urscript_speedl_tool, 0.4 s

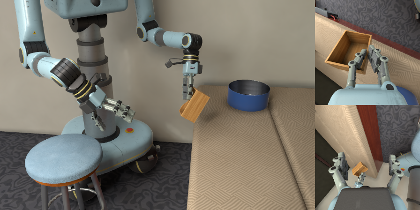R -135 496 862, 58 81 10, -78 52 36, 104. L 118 551 1166, -7 91 -41, -14 40 91, 5. Camera 693, -1 45 89, 100 2 0

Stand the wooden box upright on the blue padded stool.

speedl(in_tool([-0.036, -0.013, 0.032, -0.06, -0.31, 0.62]), a=5) # right
rq_move(0) # right
speedl(in_tool([0.115, -0.086, 0.079, 0.05, 0.63, -0.29]), a=5) # left
rq_move(255) # left
